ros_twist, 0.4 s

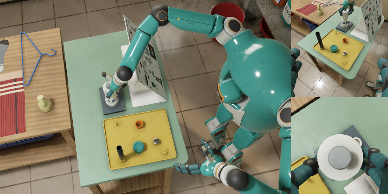R 602 -357 147, 28 -32 -91, -73 -69 2, 52, tips 0 -34 145, 12 36 147, -12 34 147. L 464 190 384, 26 -77 -59, -95 -30 -4, 126, tips 0 75 145, 12 -74 147, -12 -74 147. Base. Camera 775 521 1660, -18 -44 -88, -90 44 -3

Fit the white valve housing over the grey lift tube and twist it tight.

right_twist: {linear: {x: 0.000, y: 0.000, z: 0.000}, angular: {x: 0.00, y: 0.00, z: 0.00}}
right_gripper: {position: 0.062}
right_thumb: {thumb_x: 0.000, thumb_y: -0.030, thumb_z: 0.002}
right_index: {index_x: 0.000, index_y: 0.028, index_z: 0.001}
right_middle: {middle_x: 0.000, middle_y: 0.028, middle_z: 0.000}
left_twist: {linear: {x: 0.000, y: 0.000, z: 0.000}, angular: {x: 0.00, y: 0.00, z: 0.00}}
left_gripper: {position: 0.126}
left_thumb: {thumb_x: 0.000, thumb_y: 0.000, thumb_z: 0.000}
left_index: {index_x: 0.000, index_y: 0.000, index_z: 0.000}
left_middle: {middle_x: 0.000, middle_y: 0.000, middle_z: 0.000}
cmd_vel: {linear: {x: 0.000, y: 0.000}, angular: {z: 0.000}}
